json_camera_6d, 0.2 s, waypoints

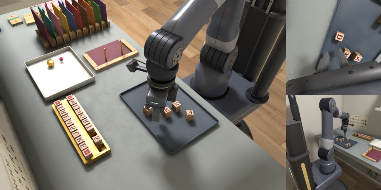R 43 51 684, -1 68 74, 28 -70 65, 26. Base. Camera 1390, 0 -68 -74
{"arm": {"position": [0.043, 0.051, 0.684], "rotation": [-0.961, -0.211, 0.180, 0.277, -0.705, 0.653], "gripper": 0.026}, "base": [0.000, 0.000, 0.000]}

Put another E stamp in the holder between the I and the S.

{"arm": {"position": [0.098, 0.044, 0.692], "rotation": [-0.997, -0.062, 0.051, 0.080, -0.736, 0.672], "gripper": 0.026}, "base": [0.000, 0.000, 0.000]}
